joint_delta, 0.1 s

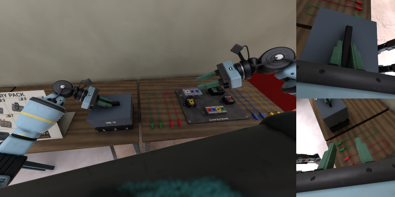R joints 110 92 -93 121 -50 51 -49, 399 -311 335, 36 74 -57, 90 -43 1, 44. L joints 59 33 -41 85 -80 80 -65, 499 117 182, -10 -80 -59, -99 13 -1, 16. Torso joints 493. Base. Camera 122 -17 614, 64 -14 -75, -22 -98 0

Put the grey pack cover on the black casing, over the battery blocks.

R500500500500500500499500 L497499499498499498497485 B500500500
